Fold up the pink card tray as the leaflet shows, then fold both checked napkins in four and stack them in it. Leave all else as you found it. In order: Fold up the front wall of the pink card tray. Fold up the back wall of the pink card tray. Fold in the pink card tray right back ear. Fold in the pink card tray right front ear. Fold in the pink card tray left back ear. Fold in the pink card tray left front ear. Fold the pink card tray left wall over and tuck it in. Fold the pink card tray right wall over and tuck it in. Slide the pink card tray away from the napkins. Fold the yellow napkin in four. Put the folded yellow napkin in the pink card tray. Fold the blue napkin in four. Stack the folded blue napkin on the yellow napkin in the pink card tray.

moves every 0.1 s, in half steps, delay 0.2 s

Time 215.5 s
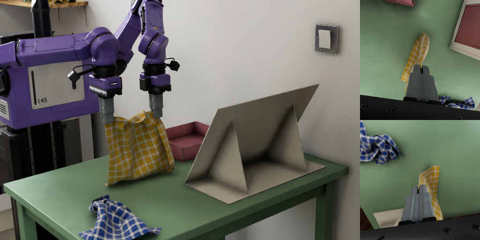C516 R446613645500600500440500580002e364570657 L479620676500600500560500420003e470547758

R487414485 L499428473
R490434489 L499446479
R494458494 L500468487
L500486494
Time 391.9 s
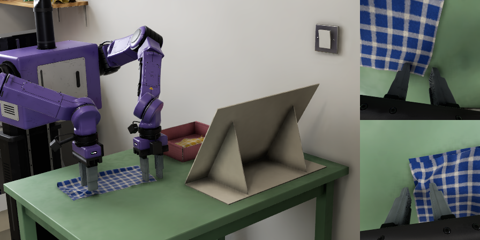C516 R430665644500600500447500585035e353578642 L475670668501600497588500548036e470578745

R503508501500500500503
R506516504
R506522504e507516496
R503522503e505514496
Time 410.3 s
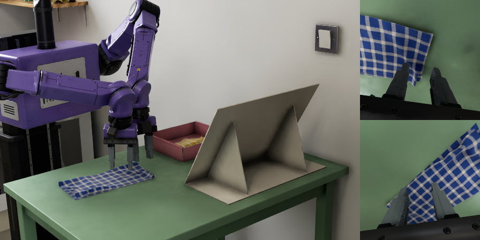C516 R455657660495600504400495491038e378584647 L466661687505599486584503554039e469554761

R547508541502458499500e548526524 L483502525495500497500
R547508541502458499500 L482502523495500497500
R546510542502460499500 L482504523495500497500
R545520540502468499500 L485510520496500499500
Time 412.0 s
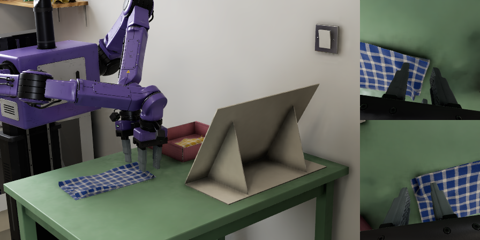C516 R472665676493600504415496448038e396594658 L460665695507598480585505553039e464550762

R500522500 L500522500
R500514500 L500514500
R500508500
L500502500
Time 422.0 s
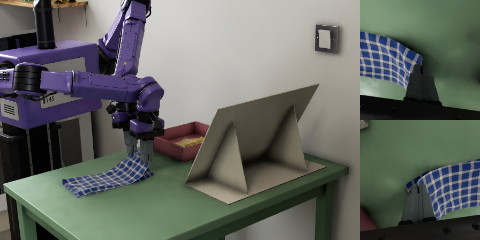C516 R470658674492600503415495447002e393588657 L458657693508598480585504553003e462546765

Le547524514
Le567538518
Le572546520
Le565546518
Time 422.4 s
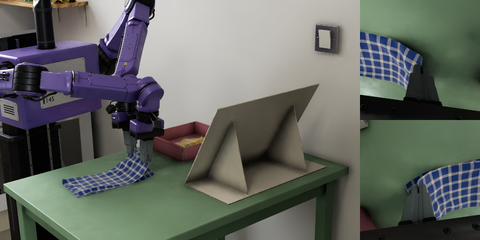C516 R470658674492600503415495447002e393588657 L458657693507598480585504553003e468550767

R498502501502500499500 L500498500497500499500
R497506503504500501500 L500498500494500496500
R496512506508500499500 L498496501489500491500e487484504
R496518508510500499500 L498494501484500484500
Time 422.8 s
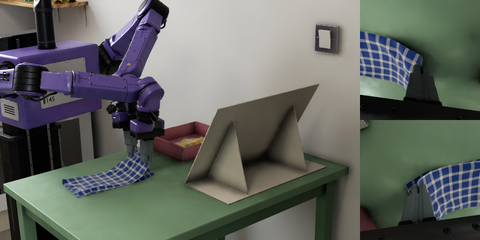C516 R470658674492600504415496447002e393588657 L458657693508597479585504553003e476555770

R497522509513500500500 L499492503479500480500
R496524512513500502500e497528492 L499490503476500478500e442454498
R492526515514500504500 L497490503474500479500e438456497
R493526517513500506520 L497488503475500481500
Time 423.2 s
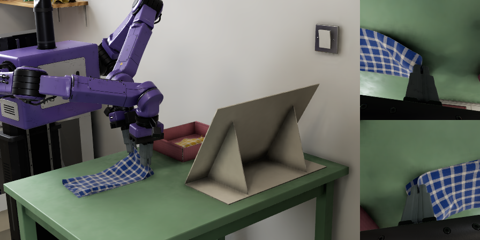C516 R469662676492599511415499447002e392591656 L458656693519593467585501552003e469548770

R497522518511500507500 L497488505475500483500
R501512515508500506540 L497488503477500487500
R504496513505500503521 L497490503482500491500
R508482510503500501508 L498492501489500493500
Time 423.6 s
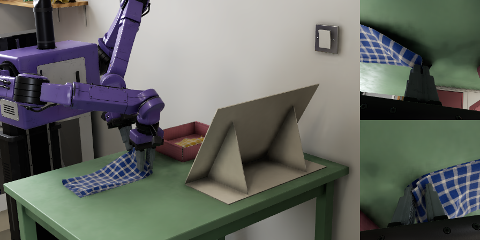C516 R469665679488598518415500447042e394595656 L458654694528584454585500552003e460543769

R507472508503500501500
R504470505503500501500 L500498500
R501476504
R501484502
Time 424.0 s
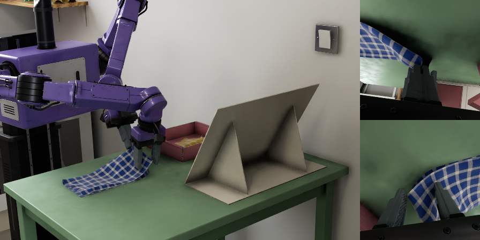C516 R470661681487597520415500447050e395594657 L457653694531581450585500552003e459542770

hold
hold
hold
R500498500 L499502503501498502500
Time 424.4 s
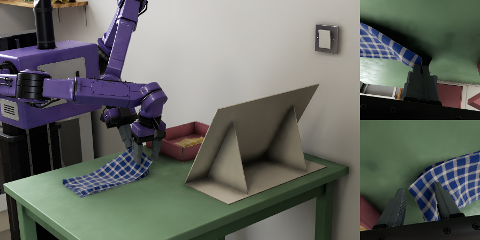C516 R470659681487597521415500447050e395593658 L458653694531581450585500552003e459542770

R501496502497500499500 L498504507503498503500
R499490504494500496500 L497512516511496507500
R497486505492500494496 L496520525516494511500
R496486508492498494500 L493526530521494514500
R496490508490496495500 L493530530522492516500
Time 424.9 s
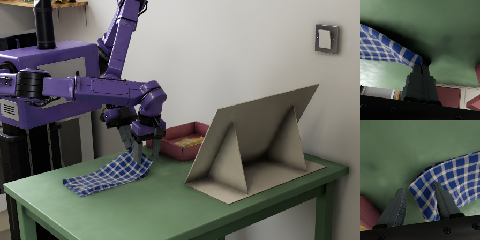C516 R470658681489598518415500447046e394591657 L457655696529585455584500554003e458542770

R497494509490492495500 L493532530522492516500
R495500510492490494495 L495534529521492514500
R492502509492488494500 L496532527519494513500
R492504509494490494500 L496532525517494513500
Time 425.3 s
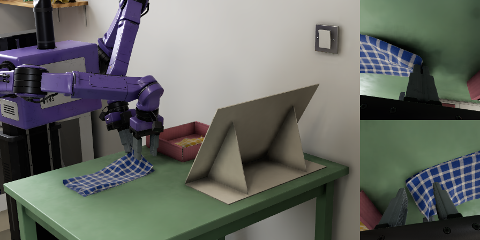C516 R469657683492599512417500444041e393588657 L456660702522592468581500558003e461544769

R492506509494492496500 L496528520515494512500
R492508509495494497495 L498526520514494510500
R492510509497494497500 L499524517513496508500
R492510509497494497500e496506495 L499522515511496509500
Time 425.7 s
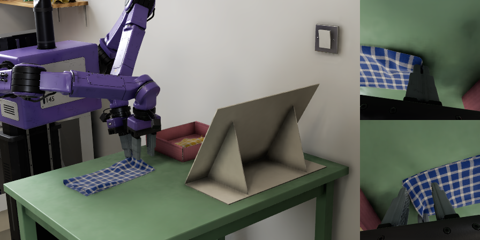C516 R468658684494600508420500439036e392588656 L455666705516596478579501561003e466548767

R496508508e499510496 L497518511508496506500
R497506505 L499510509
L499504504
hold
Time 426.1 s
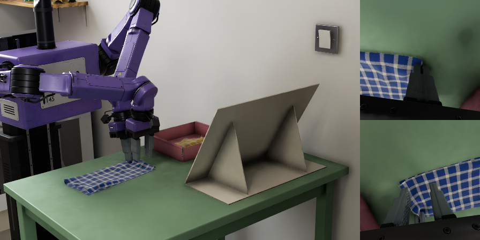C516 R467659686496600506422500437036e391589655 L455669708513598484578500563003e469551766

hold
R501504504500498500500
R504508507498494501497 L500500500501500502500
R509520514497488499500
R511530520497484499500
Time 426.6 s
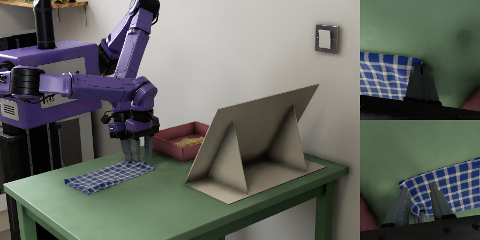C516 R467660686495600506423500436033e392589656 L455669708513598484578500563003e469551766

R511538522499484498500
R510536518499486498500
R506534511
R504528505
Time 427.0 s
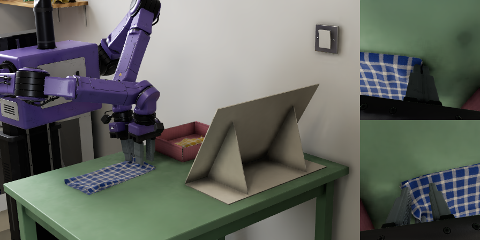C516 R469665689496600504429500430033e395593658 L455669708512598484578501563003e470551767

R501518504
R500510500
R500504500
hold
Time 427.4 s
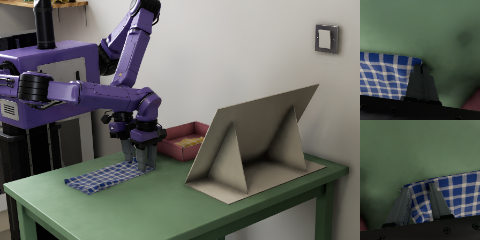C516 R469670690496600504430500428033e396594658 L455669708512598484578501563003e470551767

hold
R500500500
R500502500
R500506500500500500490
R500508500500500500490
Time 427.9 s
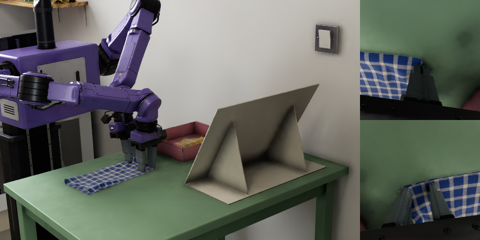C516 R469670690496600504430500428033e396595658 L455669708512598484578501563003e470551767

R498510501500500500490
R498510501500500500504 L502502499
R498510501500500500495
R500508500500500500490
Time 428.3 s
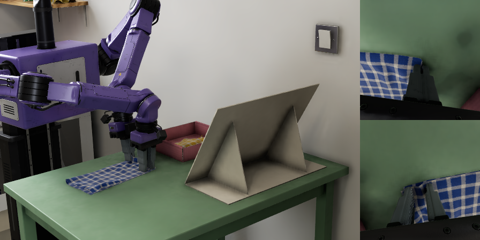C516 R469670690496600504430500428027e396595658 L455669708512598484578501563003e470551767

R500508500501500502496
hold
R500508500503500501493
hold
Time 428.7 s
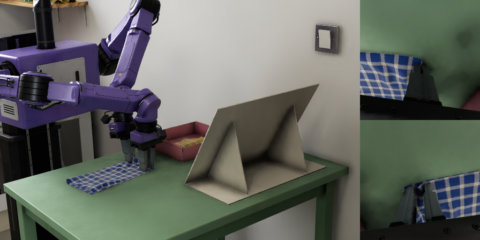C516 R469670690496600503430500428019e396595659 L455669708513598484578500563003e470551766

hold
R498508501500500500500
R500508500500500500494
R500508500500500500494
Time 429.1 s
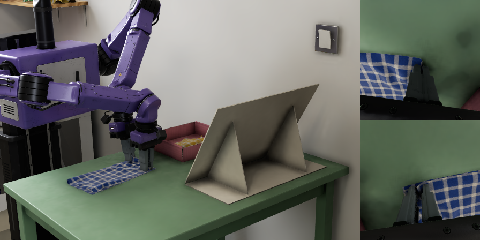C516 R469670690496600504430500428012e396595658 L455669708513598484578500563003e470551767

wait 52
R500500500
R498500501501500502500
R497500497501500502495
R493498492
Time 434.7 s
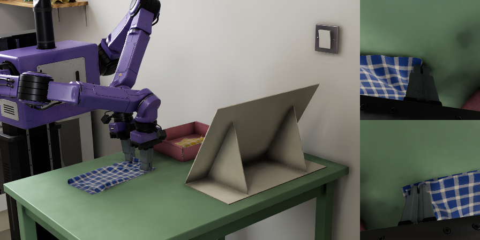C516 R469670690496600504430500428003e396594658 L455669708512598484578501563003e470551767

R486498484
R483498480
R482500478
R482500478
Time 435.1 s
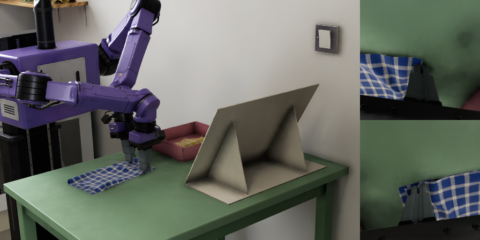C516 R467670688496600504430500428002e394594657 L455669708512598484578501563003e470551767

R484500484
R488500489
R494500494
R499498498500500500522
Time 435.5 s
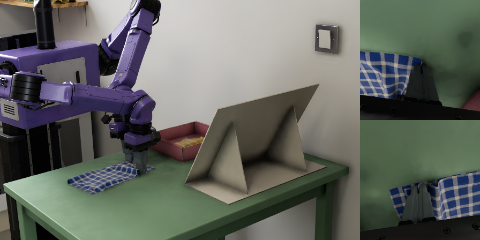C516 R464670685496600504430500428002e391593654 L455669708512598484578501563003e470551767

R506498504
R510494511500500500528
R514490516
R514486516500500500504
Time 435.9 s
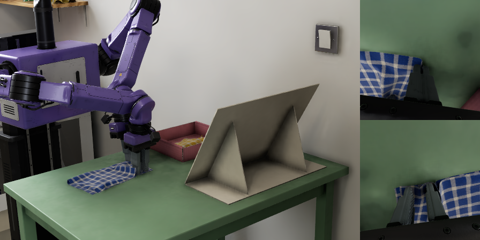C516 R465670685496600504430500428044e391593655 L455669708512598484578501563003e470551767

R511478515
R508474512e506494506
R505480509
hold
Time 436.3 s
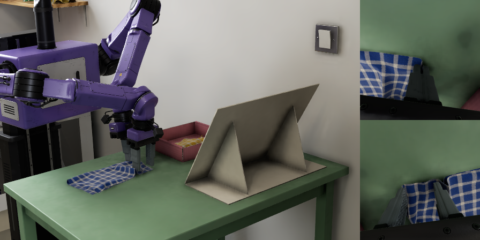C516 R467666688496600504430500428048e393591657 L455669708512598484578501563003e470551767

hold
hold
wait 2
R504504507499514503488
R508510512497528503485
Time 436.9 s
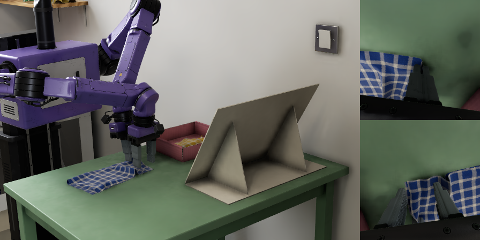C516 R467665689496600504430500428048e394591657 L455669708512598484578501563003e470551767

R511514513497526503500
R509516509
R506516504
R503514501
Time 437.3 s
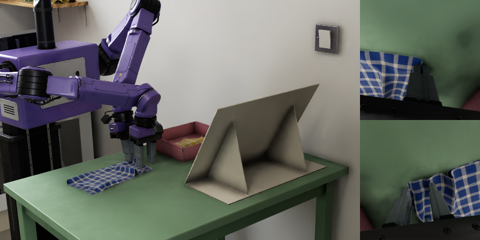C516 R469667690495600503422498438033e396591659 L455669708512598484578501563003e470551767

hold
hold
hold
hold
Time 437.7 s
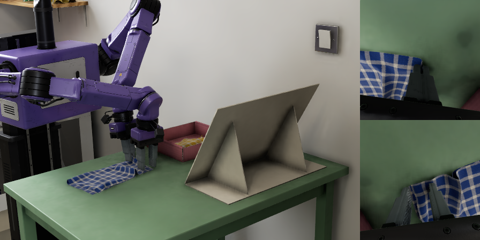C516 R469669691495600503421498438033e397592660 L455669708512598484578501563003e470551767

hold
R498504501
R498506501
R497506499
R497504497
R494502496
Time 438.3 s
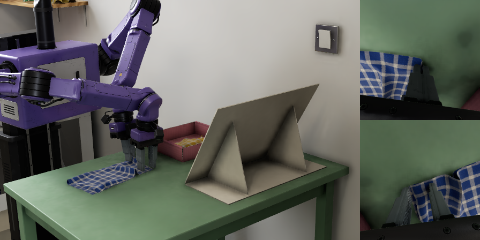C516 R469670691495600503421498438033e397592660 L455669708512598484578501563003e470551767

R494500496
hold
R497500499
hold
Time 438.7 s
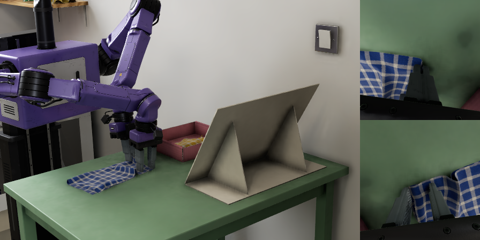C516 R468670690495600503421498438033e396592659 L455669708512598484578501563003e470551767

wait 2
R500502500
R500504500
R500508500
R500510500
hold
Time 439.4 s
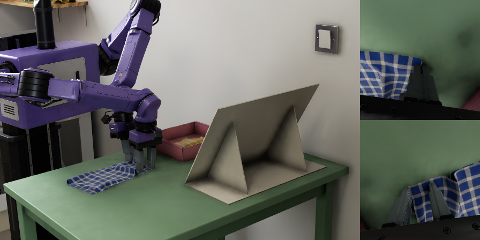C516 R468670690495600503421498438033e396592659 L455669708512598484578501563003e470551767

hold
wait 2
R497508499499500503497
hold
hold
